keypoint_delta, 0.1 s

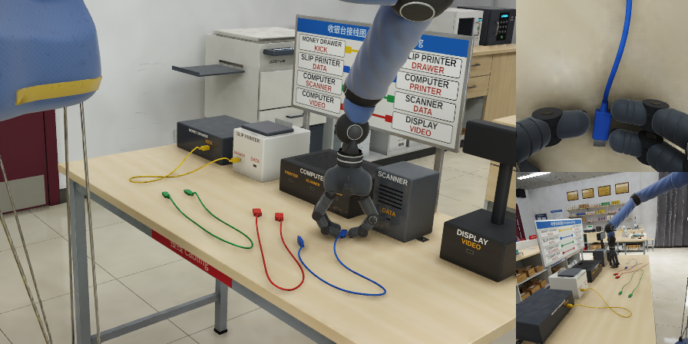R 229 623 1457, 0 100 0, -98 0 20, 17, tips 0 -23 160, 15 17 160, -15 17 160. Base. Camera 1426, 1 31 95, 100 -4 0

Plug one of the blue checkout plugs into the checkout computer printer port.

R498504500495500501504500499t500502500i500500500m500500500 B500500500
